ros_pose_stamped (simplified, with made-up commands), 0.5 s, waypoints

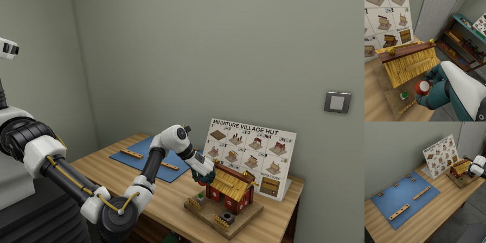R 445 -499 156, 15 14 -98, 34 -94 -9, 22, tips 16 21 125, 15 71 125, 6 45 63, -10 43 56, -22 42 51. Base. Camera -195 -898 665, 75 57 -33, 59 -81 -5
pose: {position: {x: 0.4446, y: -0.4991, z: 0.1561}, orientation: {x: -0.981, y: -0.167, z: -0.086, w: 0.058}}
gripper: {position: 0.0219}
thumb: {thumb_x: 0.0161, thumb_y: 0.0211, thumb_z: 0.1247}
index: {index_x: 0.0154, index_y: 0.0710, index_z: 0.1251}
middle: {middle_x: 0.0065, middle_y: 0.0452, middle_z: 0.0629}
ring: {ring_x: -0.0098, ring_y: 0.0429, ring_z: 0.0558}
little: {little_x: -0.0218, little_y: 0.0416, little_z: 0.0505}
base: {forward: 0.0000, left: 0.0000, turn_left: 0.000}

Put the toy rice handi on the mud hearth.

pose: {position: {x: 0.4257, y: -0.5975, z: 0.1033}, orientation: {x: -0.988, y: 0.085, z: -0.126, w: -0.008}}
gripper: {position: 0.0071}
thumb: {thumb_x: 0.0161, thumb_y: 0.0294, thumb_z: 0.1231}
index: {index_x: 0.0161, index_y: 0.0632, index_z: 0.1242}
ring: {ring_x: -0.0099, ring_y: 0.0432, ring_z: 0.0557}
little: {little_x: -0.0214, little_y: 0.0417, little_z: 0.0504}
base: {forward: 0.0000, left: 0.0001, turn_left: 0.000}
